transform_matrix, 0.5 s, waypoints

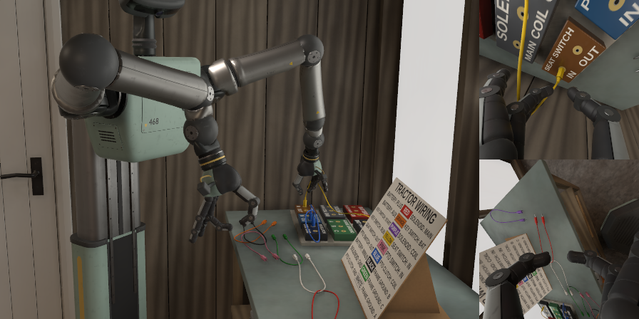R 456 -130 237, 36 10 -93, -88 -28 -38, 22, tips 0 -21 129, 23 103 129, 0 19 130, -23 102 129. L 190 717 111, -26 30 -92, -51 -85 -13, 20, tips 0 21 145, 23 -78 145, 0 -16 146, -23 -31 148. Base. Camera 1089 -1051 606, -55 81 -19, 82 57 1
right matrix: 0.298 -0.883 0.364 0.456 -0.954 -0.281 0.101 -0.130 0.013 -0.377 -0.926 0.237; gripper: 0.022; thumb: 0.000 -0.021 0.129; index: 0.023 0.103 0.129; middle: 0.000 0.019 0.130; ring: -0.023 0.102 0.129
left matrix: 0.822 -0.506 -0.259 0.190 -0.430 -0.852 0.300 0.717 -0.373 -0.135 -0.918 0.111; gripper: 0.020; thumb: 0.000 0.021 0.145; index: 0.023 -0.078 0.145; middle: 0.000 -0.016 0.146; ring: -0.023 -0.031 0.148
base: 0.000 0.000 0.000

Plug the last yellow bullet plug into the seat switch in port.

right matrix: 0.298 -0.883 0.363 0.457 -0.954 -0.280 0.103 -0.131 0.010 -0.377 -0.926 0.236; index: 0.023 0.102 0.129; middle: 0.000 0.019 0.131
left matrix: 0.862 -0.411 -0.295 0.213 -0.337 -0.902 0.271 0.695 -0.378 -0.134 -0.916 0.167; ring: -0.023 -0.031 0.147
base: 0.000 0.000 -0.001
